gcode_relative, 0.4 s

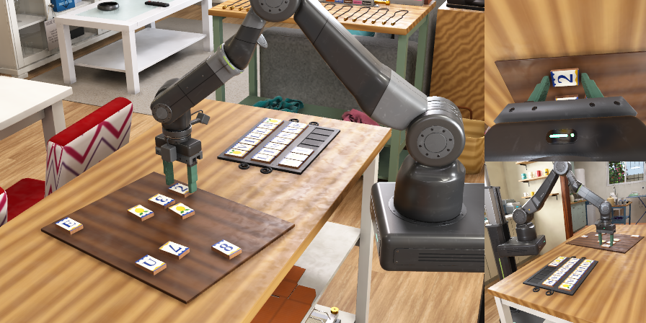R 628 -147 32, -1 0 -100, -83 55 0, 64. Camera 353 1395 834, 7 -90 -43, -100 -7 -2

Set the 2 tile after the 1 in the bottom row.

G91 G1 X0.6 Y0.2 Z-6.5
